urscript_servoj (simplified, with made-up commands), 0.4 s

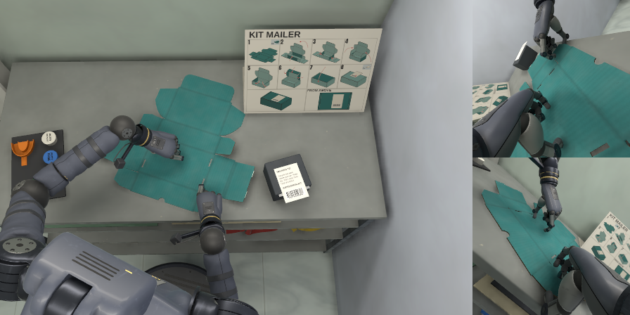R joints -15 9 -27 123 -4 -55 6, 395 -53 5, 23 9 -97, 89 39 25, 31, tips 13 14 108, 16 77 107, 6 43 74, -10 40 66, -21 39 60. L joints 35 32 -46 87 73 -65 -68, 526 109 12, 23 -2 -97, 6 100 0, 42, tips 13 -7 119, 14 -84 119, 6 -44 74, -10 -40 66, -21 -39 60. Torso joints 774. Base. Camera 80 -228 1314, 35 9 -93, 26 -96 1
right: servoj([-0.2662, 0.1583, -0.4725, 2.1490, -0.0772, -0.9538, 0.1070])
right: rq_move(172)
right: set_thumb([0.013, 0.014, 0.108])
right: set_index([0.016, 0.077, 0.107])
right: set_middle([0.006, 0.043, 0.074])
right: set_ring([-0.010, 0.040, 0.066])
right: set_little([-0.021, 0.039, 0.060])
left: servoj([0.6155, 0.5597, -0.8015, 1.5243, 1.2806, -1.1282, -1.1829])
left: rq_move(145)
left: set_thumb([0.013, -0.007, 0.119])
left: set_index([0.014, -0.084, 0.119])
left: set_middle([0.006, -0.044, 0.074])
left: set_ring([-0.010, -0.040, 0.066])
left: set_little([-0.021, -0.039, 0.060])
set_torso([0.774])
set_base([0.000, 0.000, 0.0000])

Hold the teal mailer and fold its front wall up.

right: servoj([-0.2682, -0.0700, -0.5917, 2.0398, -0.5358, -0.9973, 0.4002])
right: rq_move(214)
right: set_thumb([0.018, 0.020, 0.105])
right: set_index([0.016, 0.077, 0.108])
right: set_ring([-0.010, 0.040, 0.065])
left: servoj([0.6055, 0.5445, -0.8131, 1.4832, 1.2880, -1.1236, -1.2165])
left: rq_move(146)
left: set_thumb([0.014, -0.009, 0.118])
left: set_index([0.018, -0.087, 0.120])
set_base([0.000, 0.000, 0.0007])
